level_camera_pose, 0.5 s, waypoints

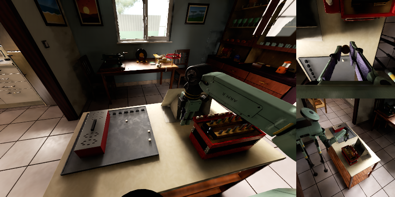R 184 383 351, 0 100 1, 14 1 -99, 22. Base. Camera 571, 0 58 82, 100 0 0
R546596338500600501514501401022 B500500500

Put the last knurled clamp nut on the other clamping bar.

R575590329500600500500500400016
